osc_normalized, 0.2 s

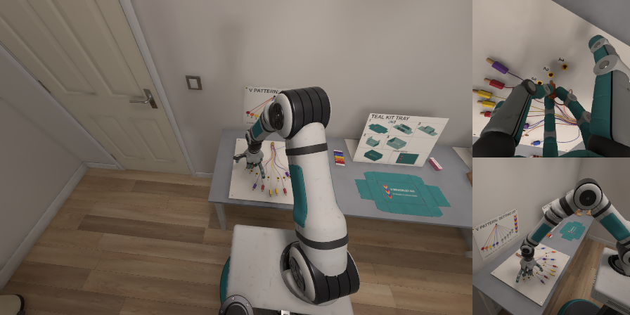R 562 154 881, 3 -4 -100, 86 -51 4, 8, tips 0 -8 144, 89 -29 145, 11 7 146, -11 9 147, -89 -29 145. Base. Camera 16 195 1703, 58 6 -81, 10 -100 0

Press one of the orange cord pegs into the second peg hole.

[0.000, 0.000, 0.000, 0.000, 0.000, 0.000, 0.91, 0.000, 0.000, 0.000, 0.000, 0.000, 0.000, 0.000, 0.000, 0.000, 0.000, 0.000, 0.000, 0.000, 0.000, 0.000, 0.000, 0.000, 0.000]
